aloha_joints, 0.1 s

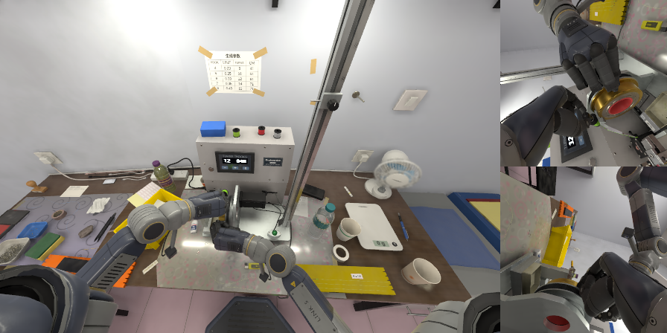R joints -29 -12 -10 108 -128 32 55, 360 120 952, 83 42 -37, -39 91 14, 0, tips 21 44 80, 18 42 122, 6 43 75, -10 40 66, -23 38 59. L joints 94 43 -109 128 53 -45 -79, 424 128 1011, 81 -1 -59, 2 100 0, 1, tips 15 -40 124, 16 -67 125, 7 -45 63, -10 -42 56, -22 -42 51. Torso joints 641. Base. Head 3 46. Camera 106 6 1504, 70 3 -71, 5 -100 0
[1.645, 0.751, -1.902, 2.237, 0.931, -0.785, -1.372, 0.01, 0.015, -0.040, 0.124, 0.016, -0.067, 0.125, 0.007, -0.045, 0.063, -0.010, -0.042, 0.056, -0.022, -0.042, 0.051, -0.506, -0.212, -0.171, 1.893, -2.236, 0.553, 0.959, 0.00, 0.021, 0.044, 0.080, 0.018, 0.042, 0.122, 0.006, 0.043, 0.075, -0.010, 0.040, 0.066, -0.023, 0.038, 0.059, 0.641, 0.000, 0.000, 0.000, 0.050, 0.799]

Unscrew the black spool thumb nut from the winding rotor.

[1.629, 0.749, -1.887, 2.226, 0.935, -0.788, -1.372, 0.00, 0.016, -0.050, 0.121, 0.016, -0.059, 0.123, 0.007, -0.045, 0.063, -0.011, -0.043, 0.056, -0.021, -0.042, 0.051, -0.499, -0.189, -0.153, 1.866, -2.222, 0.550, 0.940, 0.00, 0.021, 0.044, 0.080, 0.020, 0.035, 0.119, 0.006, 0.043, 0.075, -0.010, 0.040, 0.067, -0.022, 0.038, 0.060, 0.640, 0.000, 0.000, 0.000, 0.052, 0.799]
